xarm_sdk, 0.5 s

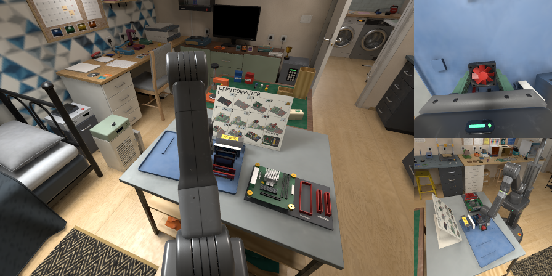R 571 -10 19, 0 0 -100, 93 -37 0, 57. Base. Camera -83 -2 744, 76 -2 -65, -3 -100 0
arm.set_servo_cartesian([571.4, -10.4, 19.2, -180.0, -0.2, 68.0])
arm.set_gripper_position(439)
base.move(0.0, 0.0, 0.0)

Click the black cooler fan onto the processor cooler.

arm.set_servo_cartesian([570.9, -12.0, 76.3, -180.0, -0.1, 68.0])
arm.set_gripper_position(363)
base.move(0.0, -0.1, 0.0)
